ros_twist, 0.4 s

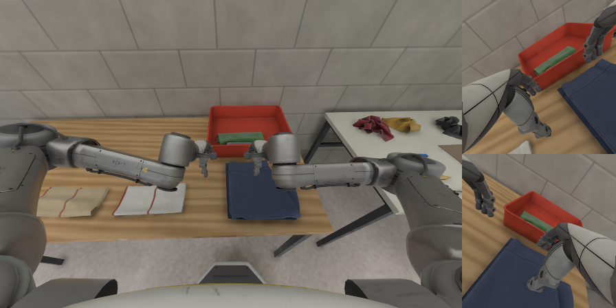R 511 -88 153, -1 14 -99, 100 4 0, 78, tips 11 4 134, 25 98 136, 7 99 136, -11 99 131. L 510 90 153, 0 -14 -99, -100 3 0, 80, tips 11 -3 134, 25 -99 136, 6 -99 135, -12 -99 131. Base. Head 0 49. Camera 134 -2 642, 66 0 -75, 0 -100 0

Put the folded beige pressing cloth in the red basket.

right_twist: {linear: {x: 0.001, y: 0.001, z: 0.000}, angular: {x: 0.00, y: 0.00, z: 0.00}}
right_gripper: {position: 0.078}
right_thumb: {thumb_x: 0.000, thumb_y: 0.000, thumb_z: 0.000}
right_index: {index_x: 0.000, index_y: 0.000, index_z: 0.000}
right_middle: {middle_x: 0.000, middle_y: 0.000, middle_z: 0.000}
right_ring: {ring_x: 0.000, ring_y: 0.000, ring_z: 0.000}
left_twist: {linear: {x: 0.001, y: 0.001, z: 0.000}, angular: {x: 0.00, y: 0.00, z: 0.00}}
left_gripper: {position: 0.080}
left_thumb: {thumb_x: 0.000, thumb_y: 0.000, thumb_z: 0.000}
left_index: {index_x: 0.000, index_y: 0.000, index_z: 0.000}
left_middle: {middle_x: 0.000, middle_y: 0.000, middle_z: 0.000}
left_ring: {ring_x: 0.000, ring_y: 0.000, ring_z: 0.000}
cmd_vel: {linear: {x: -0.026, y: 0.229}, angular: {z: -0.001}}
head: {pan: 0.00, tilt: 0.00}
